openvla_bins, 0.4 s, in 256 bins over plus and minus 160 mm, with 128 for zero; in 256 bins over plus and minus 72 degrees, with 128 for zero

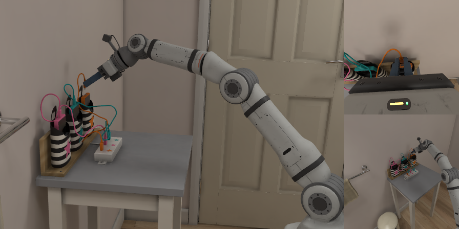R -289 -110 1601, -82 52 23, 10 -28 96, 11. Base. Camera 1409, 3 -96 -28

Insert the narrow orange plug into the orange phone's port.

128 129 129 128 128 128 0 128 128 128
